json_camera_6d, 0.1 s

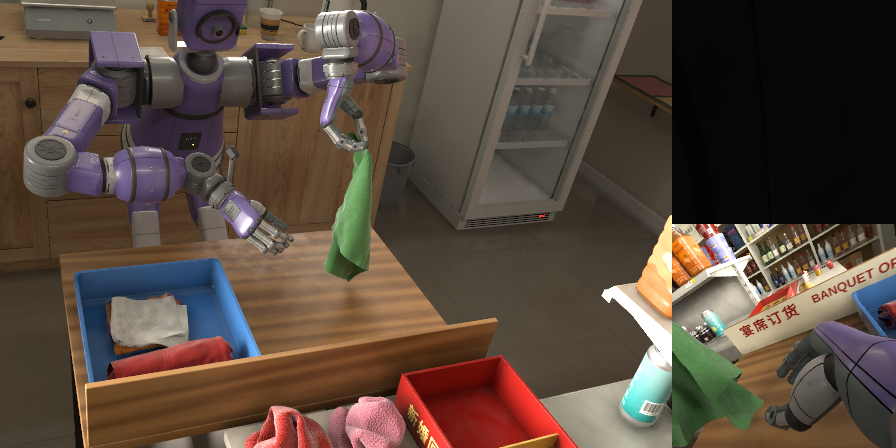R -110 19 1471, 78 41 47, 21 54 -82, 36, tips 15 21 124, 21 72 126, 4 72 125, -13 73 122. L 52 -164 1384, 66 71 24, 75 -64 -17, 0, tips 15 -44 123, 21 -56 125, 5 -52 124, -12 -50 122. Base. Camera 927, 16 -84 -52
{"right": {"position": [-0.110, 0.019, 1.471], "rotation": [0.589, -0.736, -0.333, 0.212, 0.539, -0.815], "gripper": 0.036, "thumb": [0.015, 0.021, 0.124], "index": [0.021, 0.072, 0.126], "middle": [0.004, 0.072, 0.125], "ring": [-0.013, 0.073, 0.122]}, "left": {"position": [0.052, -0.164, 1.384], "rotation": [-0.038, -0.294, 0.955, 0.752, -0.637, -0.166], "gripper": 0.000, "thumb": [0.015, -0.044, 0.123], "index": [0.021, -0.056, 0.125], "middle": [0.005, -0.052, 0.124], "ring": [-0.012, -0.050, 0.122]}, "base": [0.000, 0.000, 0.000]}

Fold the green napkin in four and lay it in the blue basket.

{"right": {"position": [-0.110, 0.019, 1.471], "rotation": [0.589, -0.736, -0.333, 0.212, 0.539, -0.815], "gripper": 0.036, "thumb": [0.015, 0.021, 0.125], "index": [0.021, 0.072, 0.125], "middle": [0.004, 0.072, 0.125], "ring": [-0.013, 0.073, 0.122]}, "left": {"position": [0.053, -0.165, 1.384], "rotation": [-0.121, -0.294, 0.948, 0.751, -0.652, -0.107], "gripper": 0.000, "thumb": [0.016, -0.054, 0.118], "index": [0.020, -0.046, 0.122], "middle": [0.004, -0.050, 0.123], "ring": [-0.012, -0.050, 0.122]}, "base": [0.000, 0.000, 0.000]}
